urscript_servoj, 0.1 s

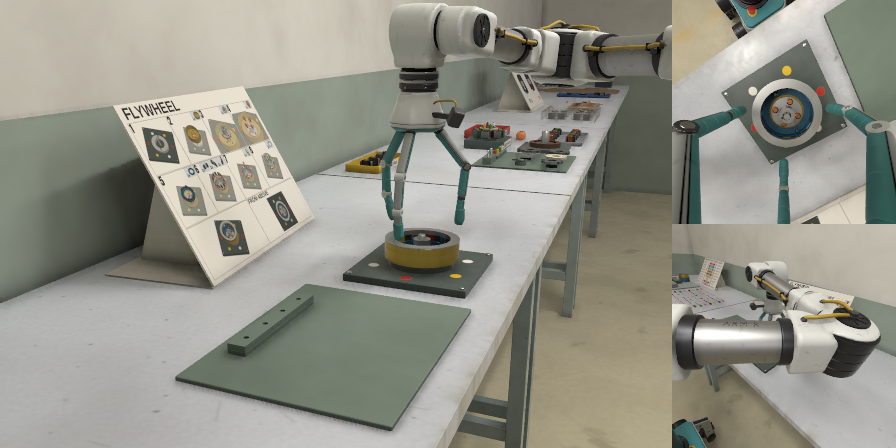R joints 92 44 -80 122 90 -98 48, 529 -125 72, 0 -1 -100, 87 50 0, 121, tips 0 -71 200, 67 39 200, -45 26 200. Torso joints 257. Base. Camera 209 900 356, 39 -88 -26, -91 -41 0
servoj([1.6133, 0.7620, -1.4008, 2.1318, 1.5779, -1.7070, 0.8397])
rq_move(79)
set_thumb([0.000, -0.071, 0.200])
set_index([0.067, 0.039, 0.200])
set_middle([-0.045, 0.026, 0.200])
set_torso([0.257])
set_base([0.000, 0.000, 0.0000])

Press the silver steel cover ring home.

servoj([1.6203, 0.7534, -1.4117, 2.1634, 1.5836, -1.6991, 0.8817])
rq_move(94)
set_thumb([0.000, -0.060, 0.200])
set_index([0.058, 0.034, 0.200])
set_middle([-0.047, 0.027, 0.199])
set_base([0.000, 0.000, -0.0001])
